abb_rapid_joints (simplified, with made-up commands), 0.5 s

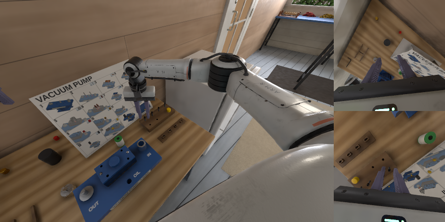R joints 86 16 -95 63 -91 83 -109, 569 -105 849, 0 0 -100, 40 92 0, 28. L joints 116 38 -99 70 -73 103 -83, 540 282 1087, 0 0 -100, 91 -41 0, 54. Torso joints 341. Base. Camera 143 -34 1311, 63 -29 -72, -42 -91 0
T_ROB_R: MoveAbsJ [86.1,16.5,-94.6,63.4,-90.5,83.3,-109.2], v10, fine, tool0;
T_ROB_R: g_MoveTo 28.2;
T_ROB_L: MoveAbsJ [115.5,38.4,-99.4,69.7,-73.4,103.1,-82.8], v10, fine, tool0;
T_ROB_L: g_MoveTo 54.5;
Set_torso [341.3];
Set_base [0.0,0.0,0.0];

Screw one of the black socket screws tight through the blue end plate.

T_ROB_R: MoveAbsJ [85.7,16.4,-94.8,63.2,-90.7,82.9,-109.3], v10, fine, tool0;
T_ROB_R: g_MoveTo 21.7;
Set_base [-0.2,0.0,0.0];
